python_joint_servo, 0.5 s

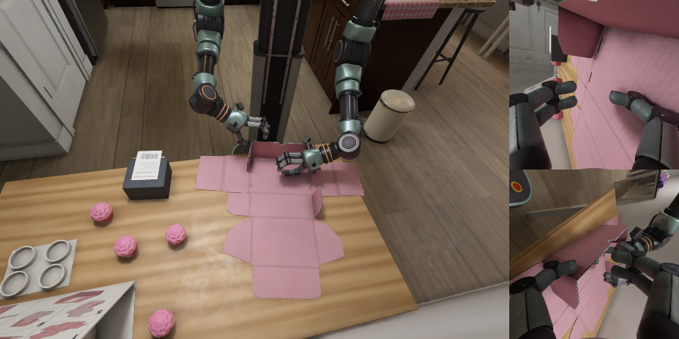R joints -20 5 100 61 -75 -91, 328 -74 873, 15 81 -57, 10 56 82, 44, tips 0 -31 129, 12 30 131, -12 30 131. L joints 4 -5 64 60 -73 -96, 421 -13 827, 8 -88 -47, -22 44 -87, 42, tips 0 29 128, 12 -30 131, -12 -30 131. Torso joints 851. Base. Camera 913 -143 1506, -59 6 -81, 1 100 6
right.servo_j([-0.349, 0.084, 1.751, 1.059, -1.315, -1.597])
right.gripper.move(0.044)
right.move_thumb(0.000, -0.031, 0.129)
right.move_index(0.012, 0.030, 0.131)
right.move_middle(-0.012, 0.030, 0.131)
left.servo_j([0.069, -0.093, 1.113, 1.050, -1.276, -1.675])
left.gripper.move(0.042)
left.move_thumb(0.000, 0.029, 0.128)
left.move_index(0.012, -0.030, 0.131)
left.move_middle(-0.012, -0.030, 0.131)
torso.move(0.851)
base.move(0.000, 0.000, 0.000)

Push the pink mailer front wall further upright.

right.servo_j([-0.394, 0.116, 1.769, 1.094, -1.292, -1.618])
right.move_thumb(0.000, -0.031, 0.130)
right.move_index(0.012, 0.030, 0.130)
left.servo_j([0.085, -0.086, 1.054, 1.086, -1.265, -1.728])
left.gripper.move(0.054)
left.move_thumb(0.000, 0.041, 0.130)
